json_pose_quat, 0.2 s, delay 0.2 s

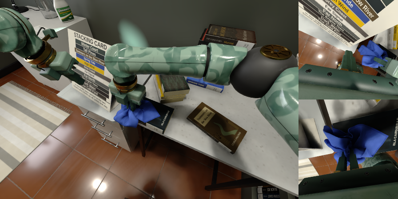R 481 121 802, 2 0 -100, -29 -96 0, 9. L 510 309 884, 29 -20 -94, -5 -98 19, 0. Base. Head 9 52. Camera 223 12 1190, 61 9 -78, 15 -99 0
{"right": {"position": [0.481, 0.121, 0.802], "rotation": [0.001, -0.989, 0.146, -0.009], "gripper": 0.009}, "left": {"position": [0.510, 0.309, 0.884], "rotation": [0.100, 0.984, -0.010, 0.149], "gripper": 0.000}, "base": [0.000, 0.000, 0.000], "head": [0.150, 0.900]}

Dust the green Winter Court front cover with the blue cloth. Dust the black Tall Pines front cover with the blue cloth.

{"right": {"position": [0.448, 0.034, 0.799], "rotation": [0.000, -0.989, 0.147, -0.005], "gripper": 0.005}}
